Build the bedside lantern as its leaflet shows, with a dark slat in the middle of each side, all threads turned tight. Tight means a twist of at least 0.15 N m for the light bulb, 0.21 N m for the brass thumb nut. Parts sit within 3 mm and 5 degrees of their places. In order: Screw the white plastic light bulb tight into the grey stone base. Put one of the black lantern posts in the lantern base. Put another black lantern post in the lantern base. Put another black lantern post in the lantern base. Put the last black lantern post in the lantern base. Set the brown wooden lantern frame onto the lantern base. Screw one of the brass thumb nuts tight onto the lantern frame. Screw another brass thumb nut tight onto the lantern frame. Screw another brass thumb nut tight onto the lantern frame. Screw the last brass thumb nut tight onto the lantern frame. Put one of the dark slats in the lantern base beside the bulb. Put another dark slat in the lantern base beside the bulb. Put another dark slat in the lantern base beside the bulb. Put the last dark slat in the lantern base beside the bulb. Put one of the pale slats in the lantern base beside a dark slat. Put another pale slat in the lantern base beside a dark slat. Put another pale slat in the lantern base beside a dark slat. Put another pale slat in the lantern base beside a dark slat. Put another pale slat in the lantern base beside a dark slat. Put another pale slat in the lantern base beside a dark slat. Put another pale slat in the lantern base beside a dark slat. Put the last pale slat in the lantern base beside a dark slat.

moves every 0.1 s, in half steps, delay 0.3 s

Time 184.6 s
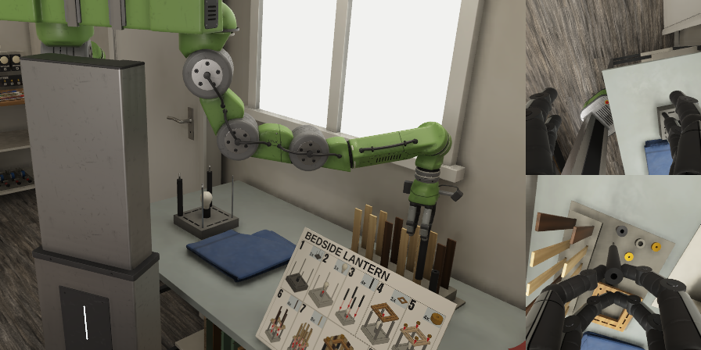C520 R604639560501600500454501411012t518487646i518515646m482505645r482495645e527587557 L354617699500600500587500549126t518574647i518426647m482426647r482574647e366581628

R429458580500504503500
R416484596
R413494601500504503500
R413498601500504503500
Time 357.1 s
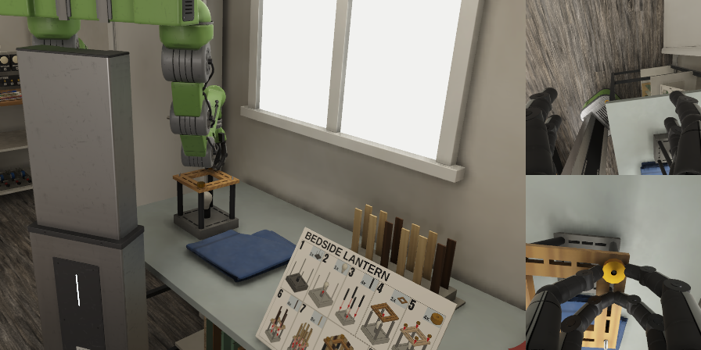C520 R457652704501600500567499574020t518483646i518519646m482505645r482496645e451615631 L329617731501600500585500553126t518574647i518426647m482426647r482574647e345582660

Ri496461477
R495496494501512502500i496461477
R492496491501528502500i496461477
R492496491498536501500i496461477
R492496491498538501500i496460477
R493496492501528502500i496460477
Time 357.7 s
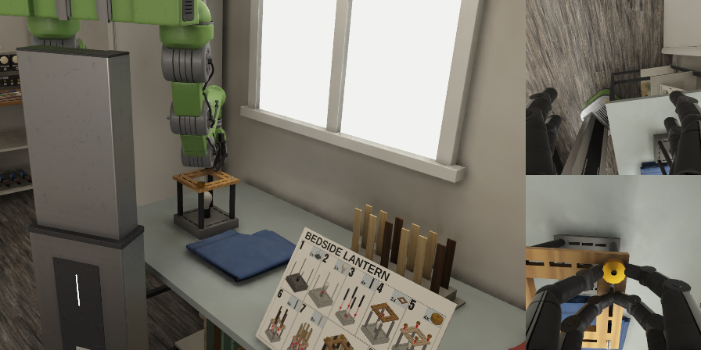C520 R457652704501600500572499570020t518483646i518519646m482505645r482496646e451615631 L329617731501600500585500553126t518574647i518426647m482426647r482574647e345582660

Ri496460477
Ri496460477
Ri496460477
Ri496460477
